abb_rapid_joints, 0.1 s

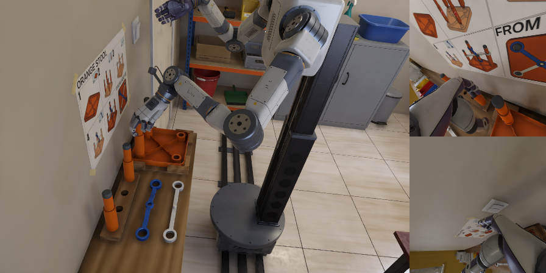R joints 26 32 -12 124 -105 56 -82, 506 -67 544, -3 99 14, 90 8 -43, 96, tips 15 -12 123, 21 106 124, 4 106 125, -13 107 122, -28 104 102. L joints 34 43 -53 108 13 -91 103, 552 263 204, 16 -11 -98, -63 -78 -2, 54, tips 15 -12 125, 23 -81 126, 6 -81 125, -10 -40 66, -22 -39 59. Torso joints 887. Base. Camera 347 1073 839, -2 -78 -62, -99 -5 10
T_ROB_R: MoveAbsJ [25.8,31.6,-11.8,124.1,-105.0,56.3,-81.5], vmax, fine, tool0;
T_ROB_R: g_MoveTo 96.0;
T_ROB_R: Set_thumb [14.9,-12.0,123.1];
T_ROB_R: Set_index [21.1,105.6,124.2];
T_ROB_R: Set_middle [3.9,106.3,125.3];
T_ROB_R: Set_ring [-12.6,106.7,121.6];
T_ROB_R: Set_little [-28.1,104.4,102.2];
T_ROB_L: MoveAbsJ [33.8,43.2,-52.8,107.7,12.8,-91.2,102.6], vmax, fine, tool0;
T_ROB_L: g_MoveTo 54.3;
T_ROB_L: Set_thumb [15.4,-12.1,124.5];
T_ROB_L: Set_index [23.2,-81.4,125.7];
T_ROB_L: Set_middle [6.1,-81.4,124.9];
T_ROB_L: Set_ring [-9.7,-40.5,65.5];
T_ROB_L: Set_little [-21.6,-39.2,59.0];
Set_torso [886.7];
Set_base [0.0,0.0,0.0];

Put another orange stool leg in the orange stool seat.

T_ROB_R: MoveAbsJ [25.7,31.6,-11.8,124.1,-104.9,56.2,-81.7], vmax, fine, tool0;
T_ROB_L: MoveAbsJ [24.8,51.1,-49.6,112.1,8.8,-79.4,112.2], vmax, fine, tool0;
T_ROB_L: g_MoveTo 54.4;
T_ROB_L: Set_thumb [15.2,-12.2,124.5];
T_ROB_L: Set_index [23.2,-81.3,125.7];
T_ROB_L: Set_middle [6.5,-81.6,124.6];
T_ROB_L: Set_ring [-9.7,-40.2,65.3];
T_ROB_L: Set_little [-21.4,-39.2,59.1];
